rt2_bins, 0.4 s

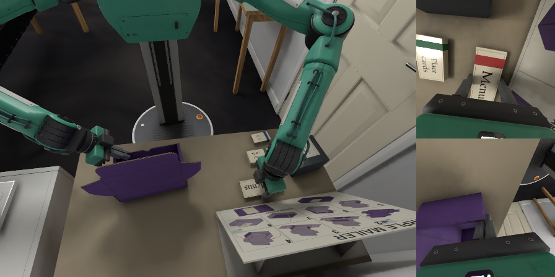R 504 -167 54, -2 58 -81, -100 -4 0, 3. L 687 264 14, -1 0 -100, 100 -2 -1, 58. Base. Camera 887 5 670, -53 16 -83, 22 98 4

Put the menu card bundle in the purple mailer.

0 128 128 128 128 128 128 254 116 113 173 128 128 129 131 128 128 128
